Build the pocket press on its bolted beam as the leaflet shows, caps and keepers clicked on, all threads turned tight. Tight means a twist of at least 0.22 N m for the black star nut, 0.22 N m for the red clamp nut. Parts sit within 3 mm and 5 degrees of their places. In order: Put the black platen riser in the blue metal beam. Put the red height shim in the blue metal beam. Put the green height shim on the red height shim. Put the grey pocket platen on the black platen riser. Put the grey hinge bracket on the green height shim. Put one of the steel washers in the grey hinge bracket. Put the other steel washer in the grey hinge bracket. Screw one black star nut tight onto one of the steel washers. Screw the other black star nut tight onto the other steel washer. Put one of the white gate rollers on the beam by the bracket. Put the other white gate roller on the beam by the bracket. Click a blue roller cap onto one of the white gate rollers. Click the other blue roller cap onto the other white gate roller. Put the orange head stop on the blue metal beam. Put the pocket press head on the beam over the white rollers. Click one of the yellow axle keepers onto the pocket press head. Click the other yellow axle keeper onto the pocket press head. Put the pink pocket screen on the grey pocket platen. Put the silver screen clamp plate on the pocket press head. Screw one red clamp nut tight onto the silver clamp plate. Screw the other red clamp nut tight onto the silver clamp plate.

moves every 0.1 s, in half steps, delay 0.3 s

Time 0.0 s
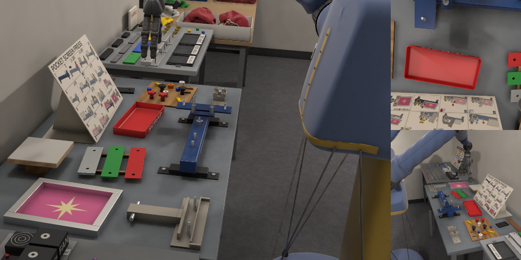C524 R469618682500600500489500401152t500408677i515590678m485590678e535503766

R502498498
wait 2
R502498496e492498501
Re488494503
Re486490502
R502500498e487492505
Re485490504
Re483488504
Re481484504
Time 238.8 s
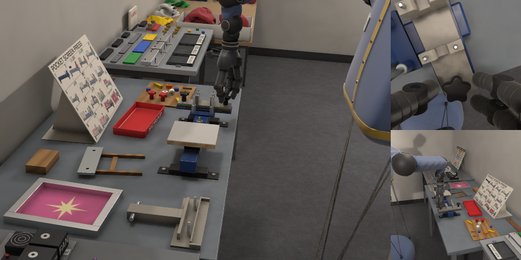C524 R536665697500600500547500588037t500469677i515528678m485529678e608554770

Rt500505500i500495500
Rt500505500m500494500
Rt500505500i500495500m500494500
Rt500505500i500495500m500494500
Rt500505500i500495500m500494500
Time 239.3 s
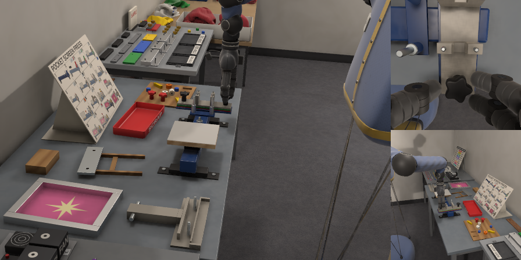C524 R536665697501600500517500598031t500472676i515526678m485526678e608554770

Rt500504499i500497499m500496499
Rt500515494i500489496m500488495
Rt500524488i500481492m500480491
Rt500527487i500479491m500478490
Rt500527487i500478491m500477490
Ri500479492m500478491
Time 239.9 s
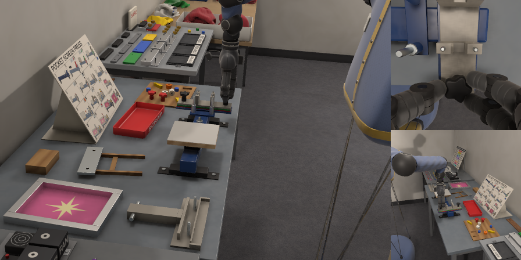C524 R536665697501600500518500598021t500477677i515521678m485521679e608554770

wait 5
R502494498
hold
hold
R502494498500540500500e508494503
R500494498500578500500
R500496498500596500500
R502496500500598500500
R502494500500600500500
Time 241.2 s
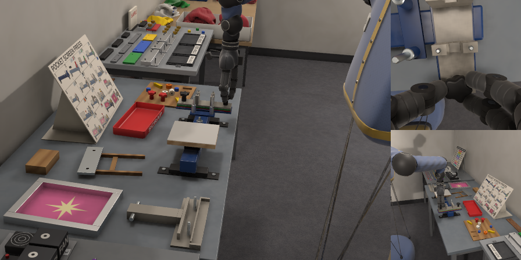C524 R536665697501600500535500594019t500478676i515520677m485519678e608554770

R502494500500600500500e504496500
R502496500500598500500
R502494500500598500500
R504494500500600500500
R504496498500598500500
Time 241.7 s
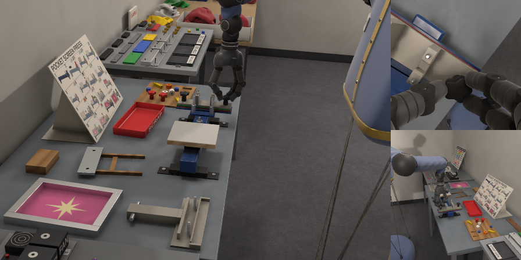C524 R535666697500600500595500531019t500478676i515520677m485519678e608554770

R504494498500592500500e506500501
R504494498500560500500
hold
hold
hold
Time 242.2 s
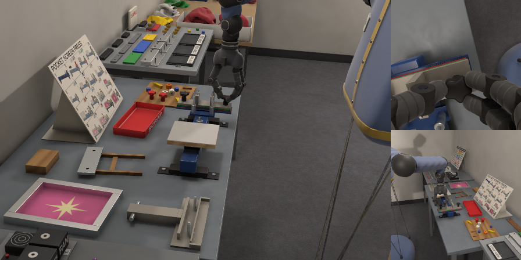C524 R535666698500600500586500449019t500478676i515520677m485519678e609555770

R504494498500538500500
R504494498500576500500
R504494498500594498500e502500500
R504494498500596498500
R504494496500596500500
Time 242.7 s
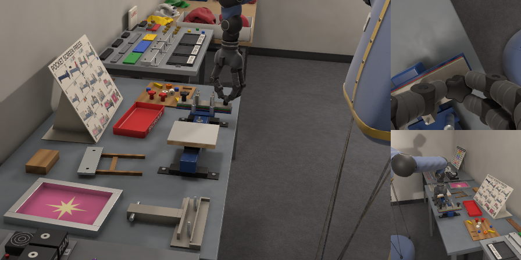C524 R535666698500600500573500432019t500478676i515520677m485519678e609555770

R506494497500596500500
R506494497500596500500e506500501
R504494496500590500500
R504494496500558500500
hold
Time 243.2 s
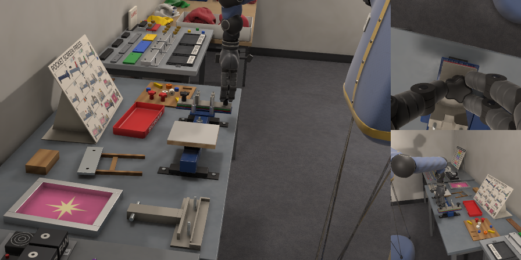C524 R536666698500600500495500400019t500478676i515520677m485519678e610555770

hold
hold
R504494496500538500500
R504494496500576500500e504496500
R505494494500594498500
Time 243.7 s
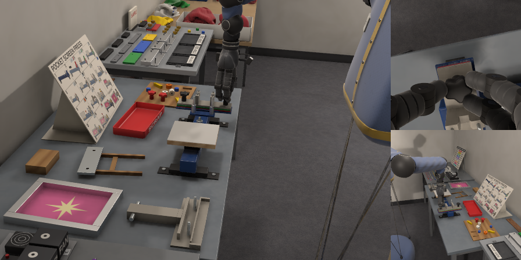C524 R536666698500600500461500408019t500478676i515520677m485520678e610555770

R503494494500596498500
R503494494500598500500
R503494494500598500500
R503494494500596500500e508498503
R503494494500590500500
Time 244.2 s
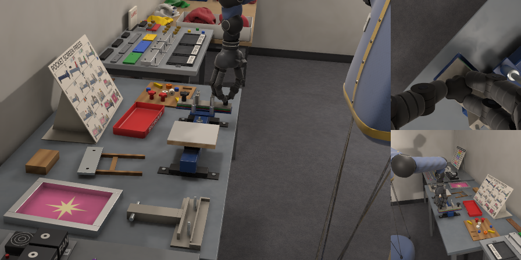C524 R536666698501600500411500454019t500478676i515520677m485520678e610555770

R502494496500558500500
R502494496500524500500
hold
hold
R502494496500492500500
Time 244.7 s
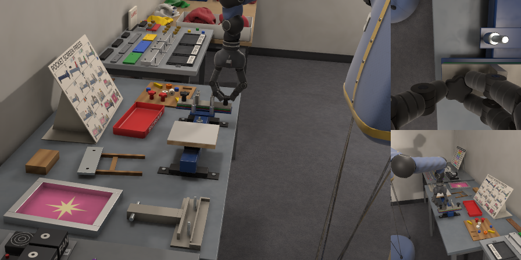C524 R536666697500600500402500520019t500479676i515520677m485520678e610556770

R502494496500484500500t500520491i500484494m500482493
R502494496500488500500t500507497i500494498m500494498
Rt500499500i500501500m500501500
Rt500498500i500502500m500502500
Rt500497500i500503500m500503500
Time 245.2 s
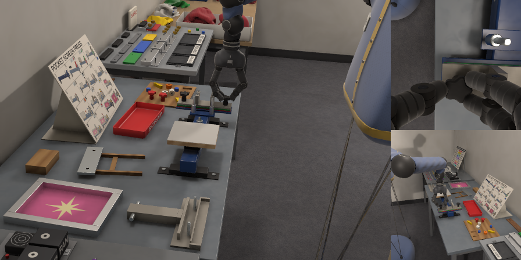C524 R536666697500600500401500514019t500478676i515520678m485520678e610556770

Rt500496500i500503500m500504500
Rt500494500i500507499m500507499
Ri500508500m500508500
Ri500508501m500508500
R498498500i500508501
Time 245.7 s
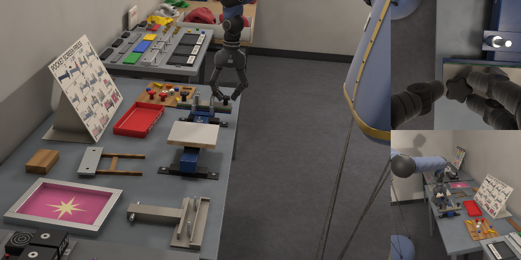C524 R537665697500600500401500513028t500474676i515523678m485524678e610556770

R498498500500494500500i500507501m500507500
R498496500500460500500t500500501i500507501
R498492500500424498500m500506501
R500492500502404498500i500502501m500501501e496492500
R500494500502400500500i500497500
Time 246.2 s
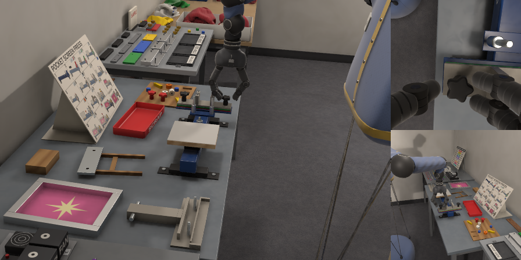C524 R537665697499600499400499509037t500470676i515529677m485529677e611556771

R500494498500402500500i500496500m500497501
R502496498500402500500
R500498498500404500500m500499500
R500502498500434500500
R502506498500472500500t500503500i500497500m500496500
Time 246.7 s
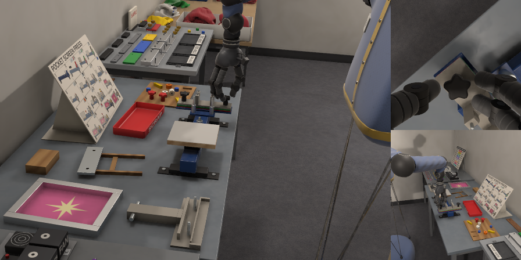C524 R536664698500600500428500431038t500470677i515531678m485531678e610555771

R502504498t500506500i500494500m500494500
hold
Rt500506500i500494500m500494500
Rt500506500i500494500m500494500
Rt500501500i500494500m500494500
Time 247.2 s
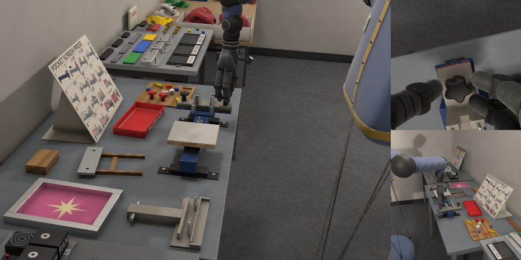C524 R536665698500600499460500408030t500474677i515526678m485526678e610556770

Rt500500499i500498499m500499499
Rt500511496i500493497m500492497
Rt500522491i500486494m500485494
Rt500531486i500479491m500478491
Rm500478491
Ri500479491
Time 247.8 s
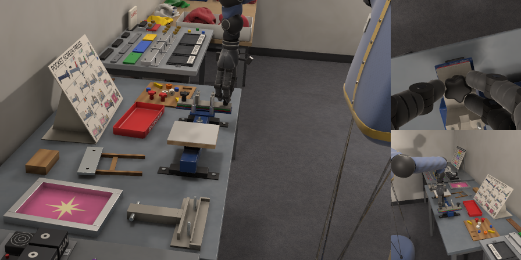C524 R536665698500600499459500409022t500476677i515521678m485521678e610556770

hold
Ri500479492m500478491
hold
R502496496502502500500
R502496496500528500500e502492500
R502496496500560500500
R502496496500556500500
hold
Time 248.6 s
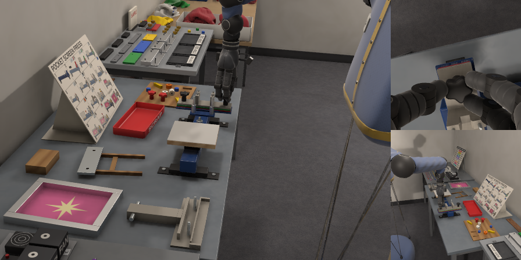C524 R536665698500600500459500409019t500479676i515520678m485520678e610556770

hold
hold
R500496496500490500500
R500496496500476500500t500522491i500485495m500483494
R502496496500482500500t500508497i500495498m500494498
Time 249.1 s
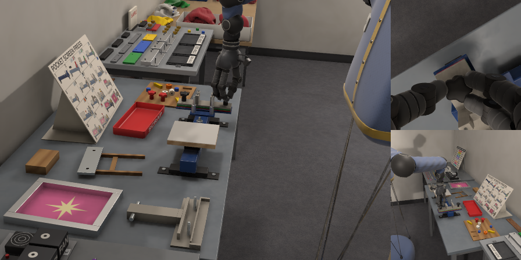C524 R536665698500600500434500425019t500479676i515519677m485521678e610555770

R502496496500494500500t500499500i500501500m500501500
Rt500498500i500502500m500502500
Rt500497500i500503500m500504500
Rt500497500i500504500m500504500
Rt500492500i500508500m500508500
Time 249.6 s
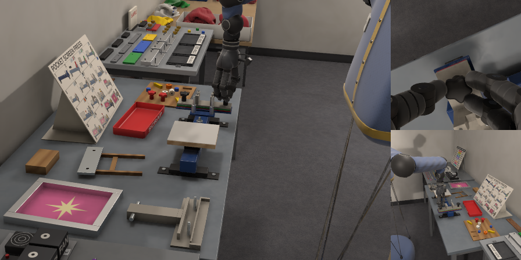C524 R536665698500600499444500417021t500477677i515521678m485521678e610555770

Rt500494500m500506500
hold
hold
hold
hold
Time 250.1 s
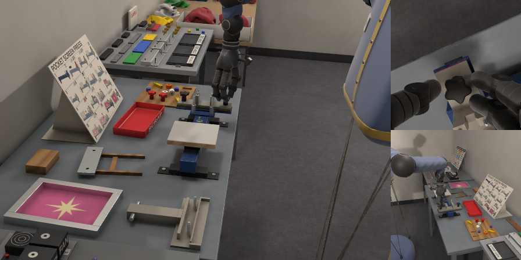C524 R536665698500600499443500418036t500470677i515528678m485529678e610555770

hold
hold
hold
R502498498
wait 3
R500482498
R498466496500498500500t500504500i500496500m500496500e500482500
R487448491500494500500t500505499i500497500m500497500
R468442482502484500500t500513496i500491498m500490498
R445454472502464500500t500504499i500498499m500497499
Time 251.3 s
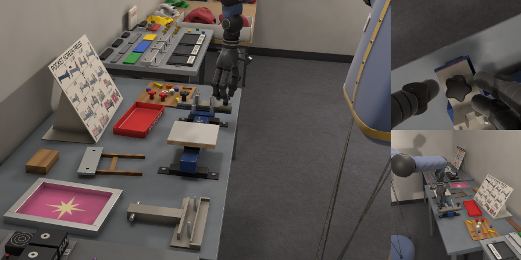C524 R536664698500600499443500418039t500469677i515530678m485530678e610555770

R421474463500446500500t500511497i500491498m500491498e420484479
R408488456500438500500t500495502i500502501m500502501
R402494453500436500500m500503501e396448459
R402496453500434500500e393422450
R398492455502432502500e394412442
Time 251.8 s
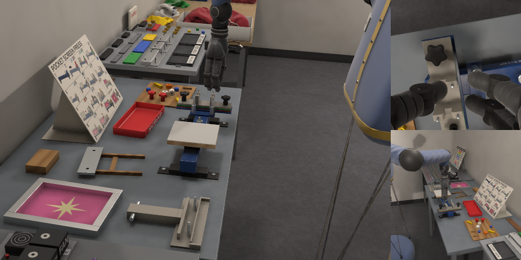C524 R523654692501600499471500404019t500480674i515522677m485521677e598550767

R400494453502434502500e402446441
R402496455500436502500e413474444
R402498457500436502500e419486445
R402498455500434502500e420490441
R406502456500434502500e424492440
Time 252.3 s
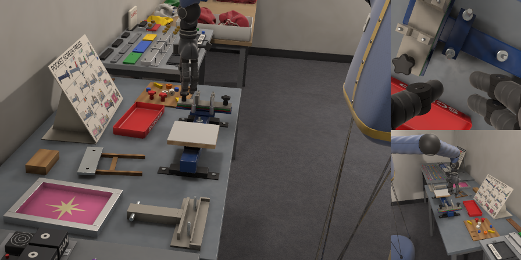C524 R496653680501600500529500404029t500473676i515525678m485525678e570534753

R418512459500438502500e434500445
R437530469500456504500e448516456
R458548477500474504500e461528468
R481550490
R496538496500498502500
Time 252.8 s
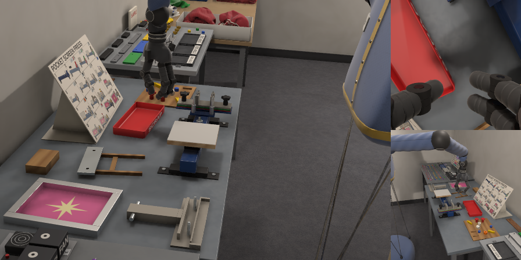C524 R471656670501600500576499435029t500473676i515525678m485525678e549530737

R504518498
hold
R502496498
hold
hold
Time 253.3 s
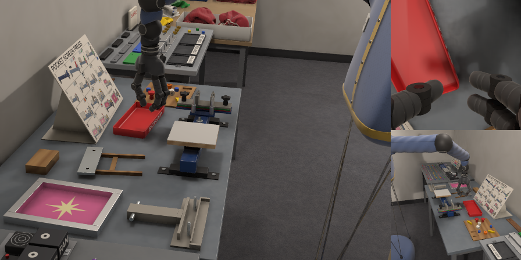C524 R467666668500600500581500441029t500473676i515525678m485525678e543535733

B500497500
B500492500
B500486500
B500480500
B500474500
B500469500
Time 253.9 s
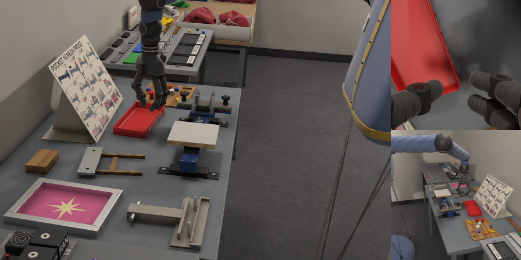C524 R467665669500600500581500441029t500473676i515525678m485525678e543535734

B500465500
B500461500
B500457500
B500453500
B500451500
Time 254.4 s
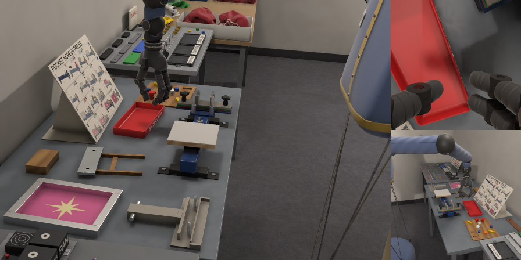C524 R469666684500600500581500441029t500473676i515525678m485525678e545536748

B500449500
B500448500
B500448500
B500449500
B500450499
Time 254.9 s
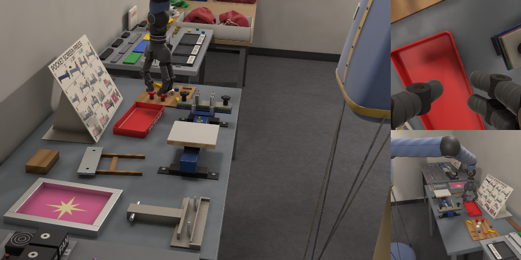C524 R472666708500600500581500441029t500473676i515525678m485525678e547535773

B500451499
B501454500
B501457500
B500461500
B500466500
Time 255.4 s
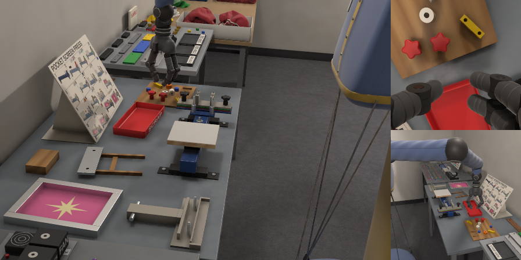C524 R475665735500600500581500441029t500473676i515525678m485525678e550535799

B500471500
B500476500
B500481500
B500487500
hold
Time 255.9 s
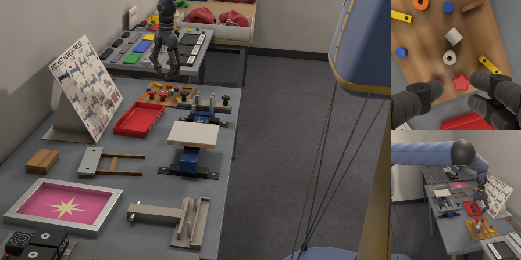C524 R477665754500600500581500441029t500473676i515525678m485525678e552535818

hold
hold
R502510498
R502528500
R502550500
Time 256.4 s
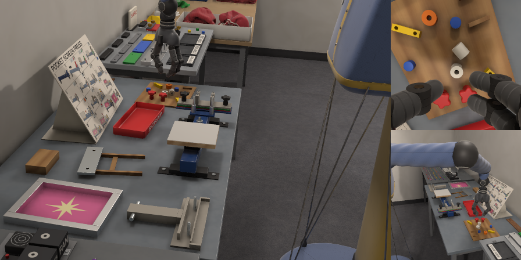C524 R477666760500600500581500441029t500473676i515525678m485525678e552535824

R500558496
R501552494
R501536494
R502516496
hold
